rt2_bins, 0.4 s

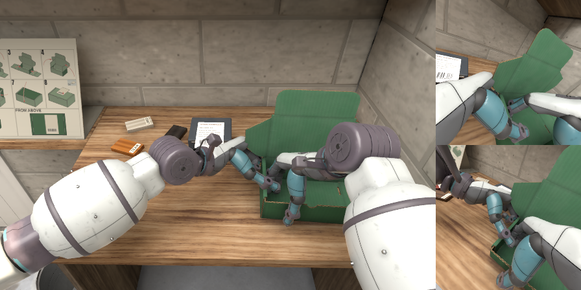R 668 -197 855, -23 16 -96, 89 43 -14, 83, tips 21 6 153, 30 110 155, 6 110 155. L 728 -163 879, 0 -84 -54, -100 -4 6, 59, tips 40 -5 153, 21 -113 154, 8 -54 91. Base. Camera 236 -166 1379, 73 20 -65, 25 -97 -1

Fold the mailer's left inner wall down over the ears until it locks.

0 130 129 128 128 128 128 89 128 131 128 128 127 128 128 128 127 129 128 145 128 128 128 133 128 128 128 128 128 128 128 128 128 128 128 128
